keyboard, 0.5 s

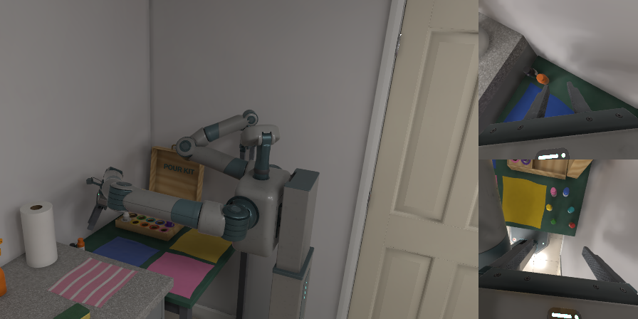R 83 729 1932, 0 100 0, 35 0 94, 128. L -626 953 1669, -40 91 -11, -28 -1 96, 46. Base. Camera 1073, 2 34 94, 100 -6 0

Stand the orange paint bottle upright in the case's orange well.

L> a19 f49 s41 q8
